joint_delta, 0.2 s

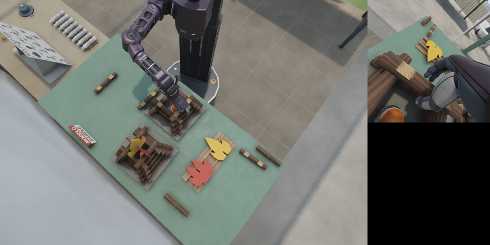R joints 97 12 -103 80 101 -44 -3, 526 123 138, 0 0 -100, 36 93 -1, 39, tips 12 13 104, 20 65 105, 5 65 105, -8 34 49, -18 34 44. Torso joints 612. Base. Camera 939 285 1225, -29 -11 -95, -36 93 0

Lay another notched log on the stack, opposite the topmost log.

R503501502501502497500501t500499500i500500500m500501500r500499502l501499503 B500500500
